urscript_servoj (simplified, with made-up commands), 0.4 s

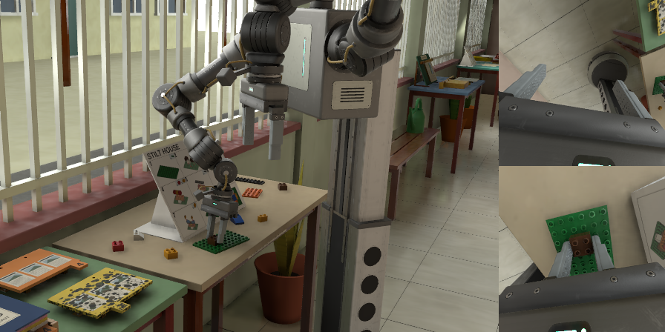R joints 54 23 -124 110 -41 -54 -45, 279 -154 27, 16 8 -98, 46 -89 0, 33. L joints -28 128 20 115 -63 24 138, 427 468 466, 0 0 -100, 0 -100 0, 110. Torso joints 925. Base. Camera 894 1480 725, -39 -88 -26, -92 39 4
right: servoj([0.9444, 0.4079, -2.1663, 1.9147, -0.7237, -0.9445, -0.7834])
right: rq_move(179)
left: servoj([-0.4950, 2.2395, 0.3544, 2.0112, -1.0949, 0.4176, 2.3999])
left: rq_move(0)
set_torso([0.925])
set_base([0.000, 0.000, 0.0000])

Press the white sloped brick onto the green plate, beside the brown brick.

right: servoj([0.9427, 0.4081, -2.1678, 1.9114, -0.7192, -0.9439, -0.7877])
right: rq_move(148)
left: servoj([-0.4959, 2.2395, 0.3545, 2.0111, -1.0945, 0.4172, 2.4000])
set_base([0.000, 0.000, -0.0002])
